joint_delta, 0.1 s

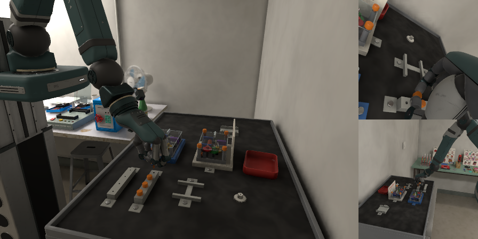R joints 26 39 119 -19 3, 550 -218 35, 7 0 -100, 88 -47 6, 1, tips 18 35 106, 19 57 108, 7 45 63. Torso joints 788. Base. Camera 711 -655 315, -21 92 -33, 97 23 1

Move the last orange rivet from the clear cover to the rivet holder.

R501500501498498499t500502499i500498499m500500502 B500500500
